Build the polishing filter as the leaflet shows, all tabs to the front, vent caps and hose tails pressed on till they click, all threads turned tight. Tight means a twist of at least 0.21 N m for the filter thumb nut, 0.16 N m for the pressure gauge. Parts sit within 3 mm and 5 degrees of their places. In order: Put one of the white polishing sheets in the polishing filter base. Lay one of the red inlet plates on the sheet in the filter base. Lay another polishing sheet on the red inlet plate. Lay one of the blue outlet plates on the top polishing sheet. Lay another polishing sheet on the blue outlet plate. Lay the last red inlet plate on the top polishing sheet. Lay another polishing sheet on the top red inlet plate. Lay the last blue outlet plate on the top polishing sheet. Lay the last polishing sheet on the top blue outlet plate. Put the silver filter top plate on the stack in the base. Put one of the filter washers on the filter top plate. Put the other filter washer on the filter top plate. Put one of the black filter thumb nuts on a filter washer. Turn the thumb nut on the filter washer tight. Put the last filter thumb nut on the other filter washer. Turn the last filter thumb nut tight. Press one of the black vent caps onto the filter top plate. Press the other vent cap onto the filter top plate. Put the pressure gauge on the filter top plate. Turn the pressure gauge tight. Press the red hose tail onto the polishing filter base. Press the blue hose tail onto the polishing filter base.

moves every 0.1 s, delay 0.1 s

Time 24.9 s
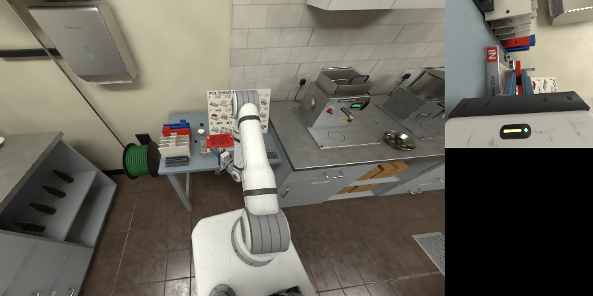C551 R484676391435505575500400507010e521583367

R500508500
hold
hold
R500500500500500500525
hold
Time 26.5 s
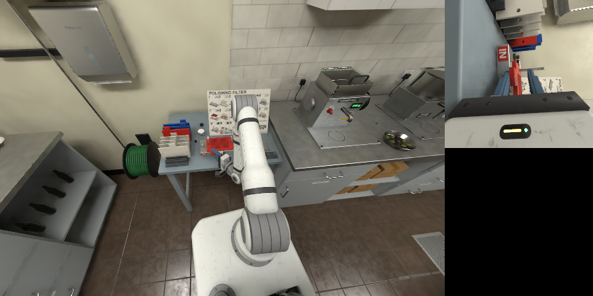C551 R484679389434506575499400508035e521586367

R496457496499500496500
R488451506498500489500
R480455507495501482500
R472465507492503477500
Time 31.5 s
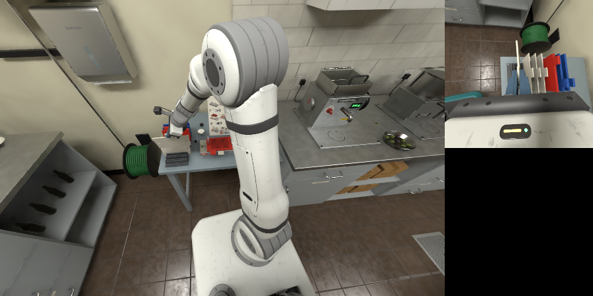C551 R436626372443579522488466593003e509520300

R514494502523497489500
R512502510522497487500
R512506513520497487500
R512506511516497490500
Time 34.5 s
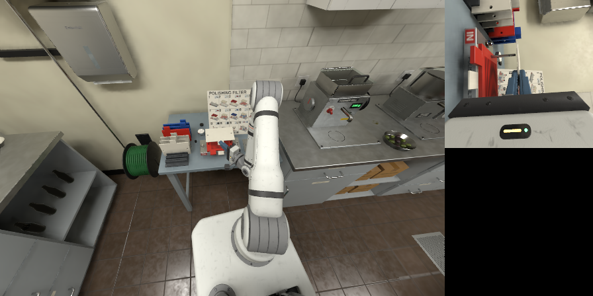C551 R496661393434500575500400499003e536570361

R500505500
R500504500
R500504500
R500503500
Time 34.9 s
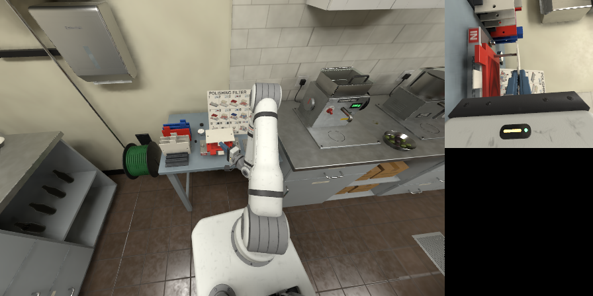C551 R496663393434500575500400499003e536572362

hold
hold
hold
R500511500499500500500
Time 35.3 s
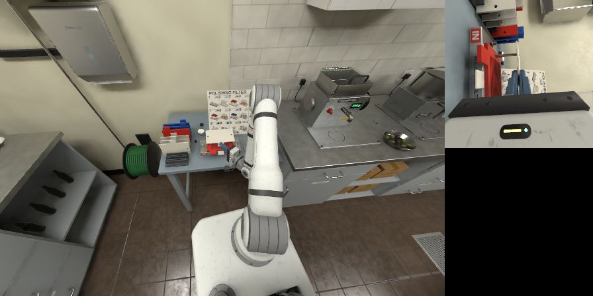C551 R496664393434500575500400499003e536573363

R500523500497500500500
R500529500497500500500
R500527500497500500500
R500522500
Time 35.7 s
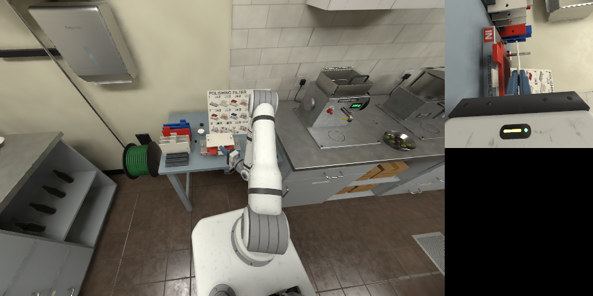C551 R496675393434502575500400503003e536582366

R500515500
R500508500
hold
hold
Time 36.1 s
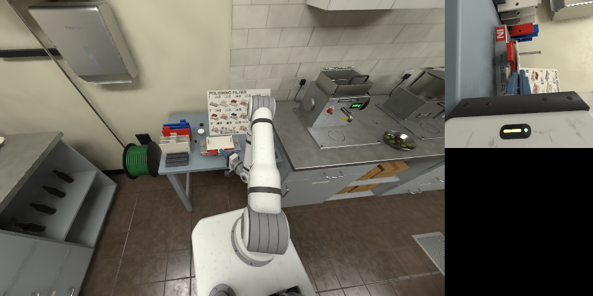C551 R496679393434503575500400504003e536587368

hold
hold
R500499500500500500513
hold
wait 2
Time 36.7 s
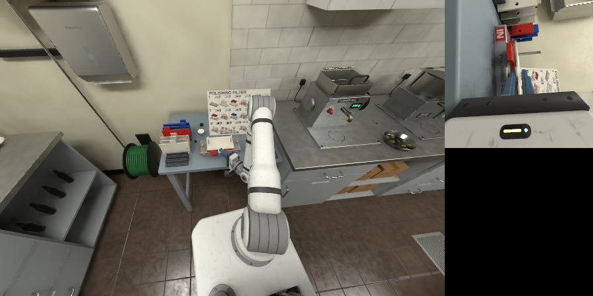C551 R496679393434503575500400504016e536586368

R500500500
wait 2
R502497483
R503492469500500499503
R501473479499500498500
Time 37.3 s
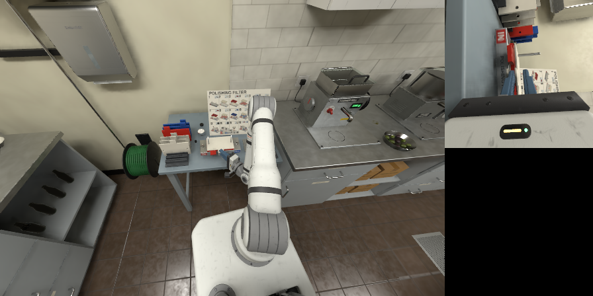C551 R497677386434504575499400504016e538586368

R495456500498500495500
R485452515497499488500
R478458522495500480500
R471469528491503475500
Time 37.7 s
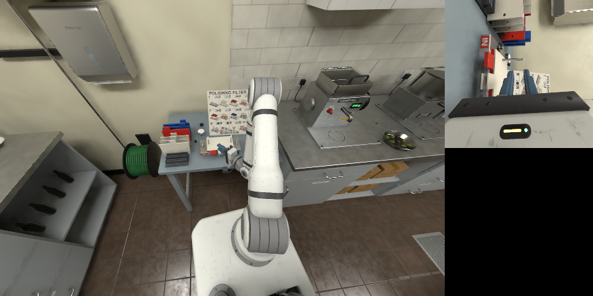C551 R491659390436518575482402509019e529556353

R466479532488506473500
R462485534484509476500
R461488535480513482500
R461490533476516489500
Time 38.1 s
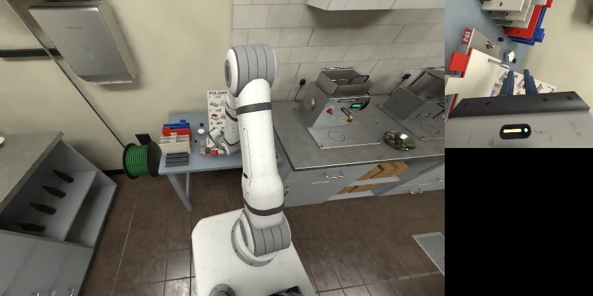C551 R476652405457553573455417533019e511534329

R463492530474517494500
R473495519480512498500
R485499508488506501500
R494500504494503501500
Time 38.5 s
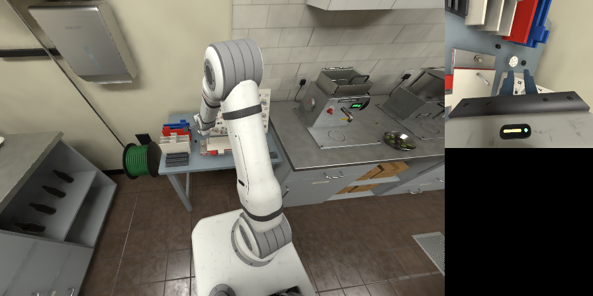C551 R464649413472573562460432561019e505533325

R495500504495503501500
R494500504495503501500
R496500506495504501500
R497499506495504500500
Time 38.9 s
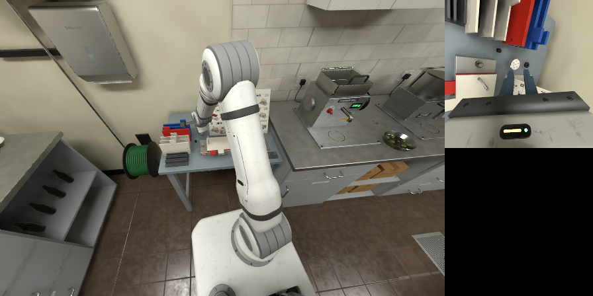C551 R461649416474578557464437569019e503534326

R493499504495503501500
R490499503495502502500
R492500503494502502500
R489500508489504504500
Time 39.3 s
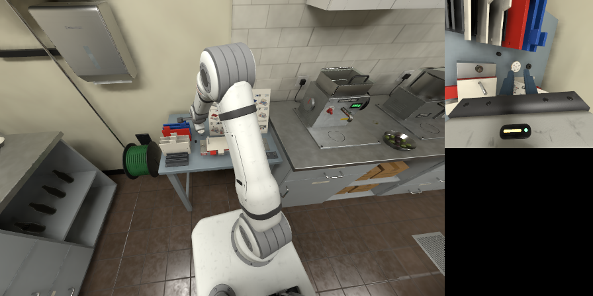C551 R458649417474582551468443576019e502536328

R479499514481508508500
R470499518475509512500
R467498519472507514500
R467498518472505516500
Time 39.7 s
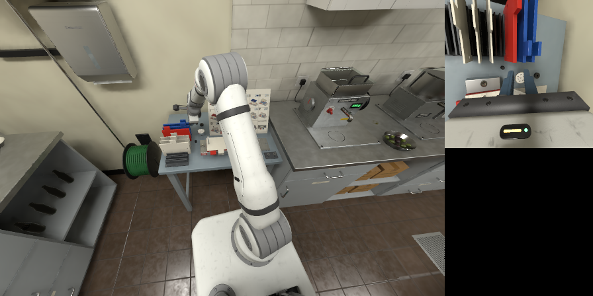C551 R449649423468590530483463592019e500541334

R467499516473502518500
R472503514478500517500
R480510511485499513500
R489511506492499508500
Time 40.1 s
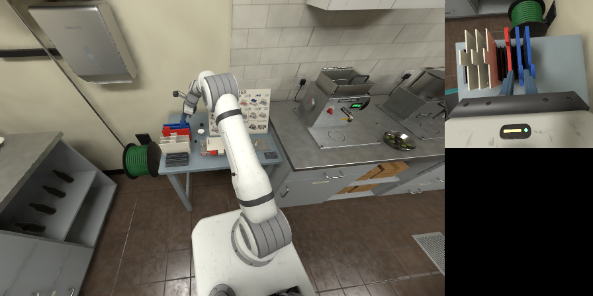C551 R436649429448585499490495599019e498559349

R496506501497499504500
hold
hold
hold
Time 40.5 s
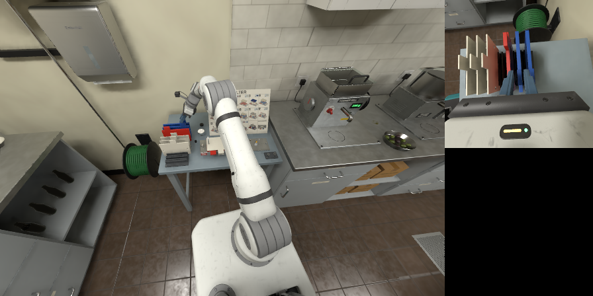C551 R434651430443582494489499599019e497566354

R500509501
R500517500500501500500
R500521500
R500519500
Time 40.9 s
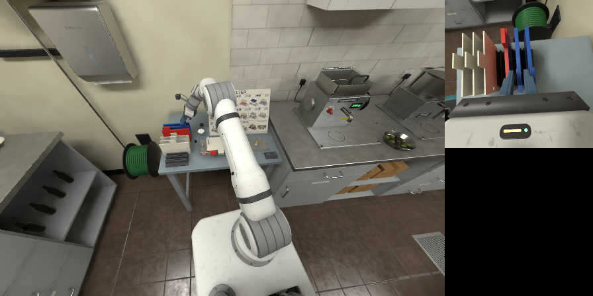C551 R434657430443582495490499599019e497568355

R500512499
hold
hold
R500499500500500500481
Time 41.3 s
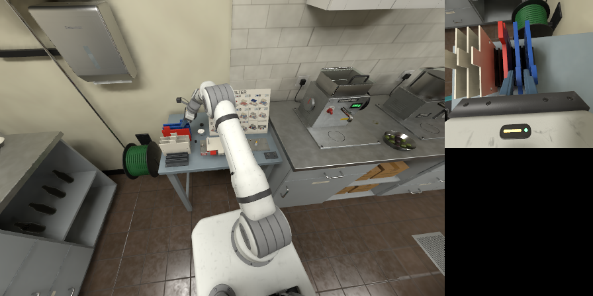C551 R434660430443582495490499599019e497570356

hold
hold
hold
hold
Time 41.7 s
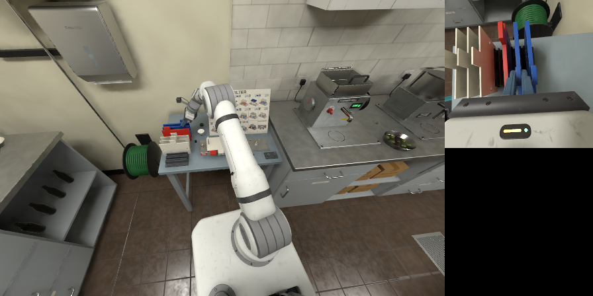C551 R434660430443582495490500599010e497570356

hold
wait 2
R500477500
R501455500
R505442500
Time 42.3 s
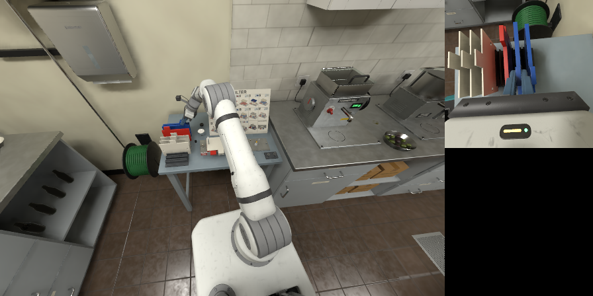C551 R435651430444582494490500599010e498566354

R510445501
R514445501501500500500
R517448498503500498500
R518458491509501494500
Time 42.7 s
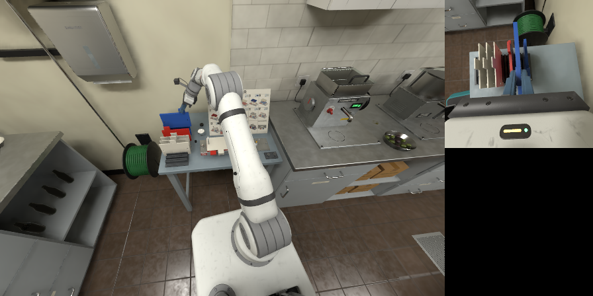C551 R439631430444583496490498599010e501558349

R517471485515501490500
R514486480519500488500
R513496478520499487500
R514502478521497488500
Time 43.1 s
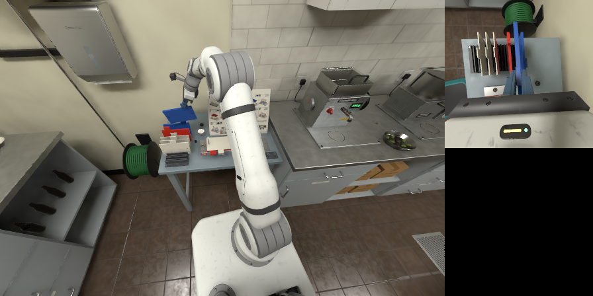C551 R446621424457589516489477597010e504541336

R515504479521495489500
R517506479521493490500
R518508480521492490500
R521510481521491491500
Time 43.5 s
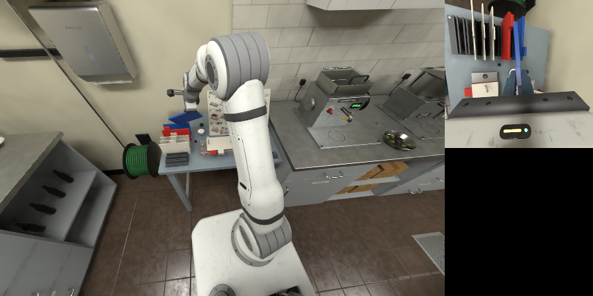C551 R453624415469585542476451584010e506529320

R521510482519491493500
R517508486514492496500
R513505492509495497500
R513505496507497497500
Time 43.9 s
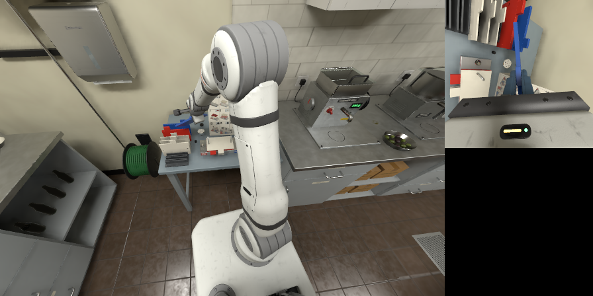C551 R461628409470575559461434565010e509524310

R511504496507497498500
R509504494506496500500
R508504493506495500500
R517508492509493500500
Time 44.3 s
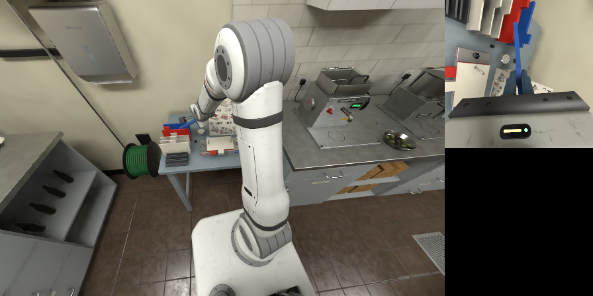C551 R465630407469570564458430557010e510523309

R530514488516491500500
R541519485519489502500
R547522485519489506500
R548524486517490512500
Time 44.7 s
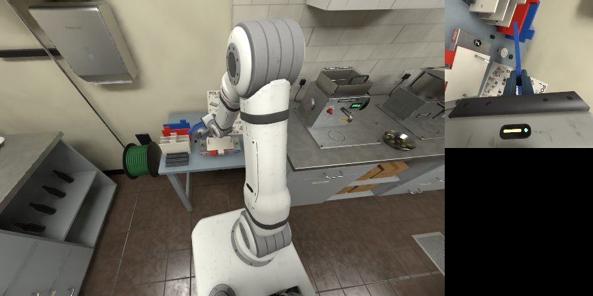C551 R481638401456551574453417529010e517525316

R547525488514492517500
R543524490512495520500
R538524492510497522500
R532524493509498522500
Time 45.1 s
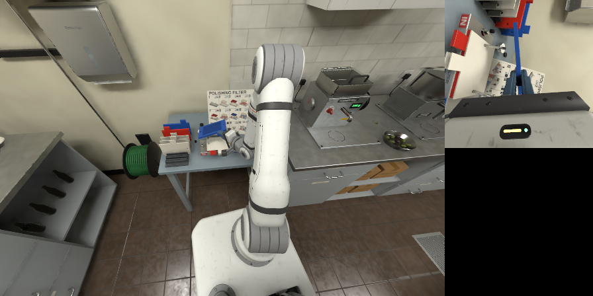C551 R497647396440526576473404511010e529537335

R527524495509498521500
R519523496507499517500
R509519498504500509500
R502512499
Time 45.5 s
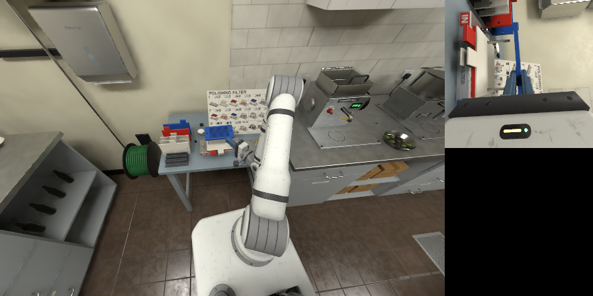C551 R507657394434501575499400500010e547563355

R500505499
R501500500500500501500
R500499500
hold
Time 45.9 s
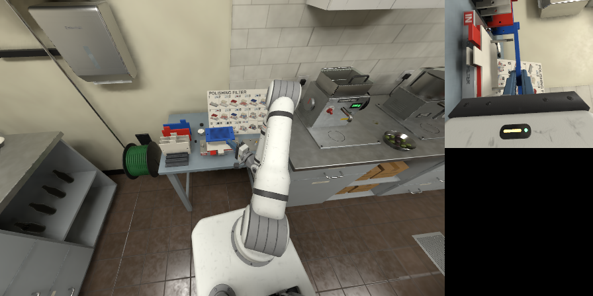C551 R508660394435500576500400500010e548567358

R500501500
R501504500
R500505500
R500505499
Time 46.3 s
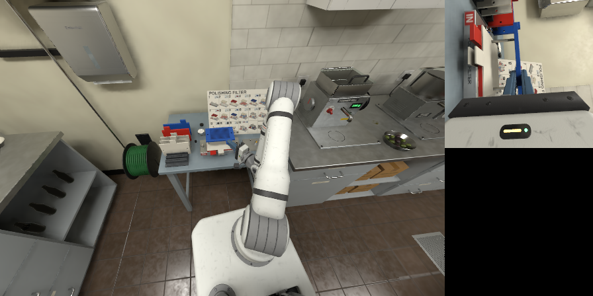C551 R508661394435500576500400500010e548569359

R500504499
R500504500501500500500
R500503500
R500501500
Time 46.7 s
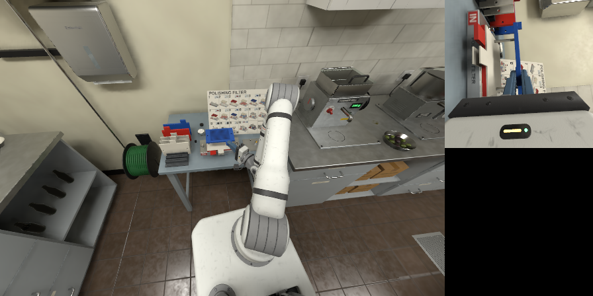C551 R508663394434499575500400499010e549571360

hold
hold
hold
R500511500499500500500
R500523500
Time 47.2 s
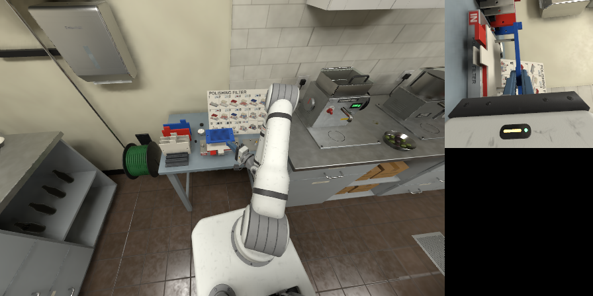C551 R508663394434500575500400500010e549571360

R500527500498500500500
R500525500
R500520500499500500500
R500514500
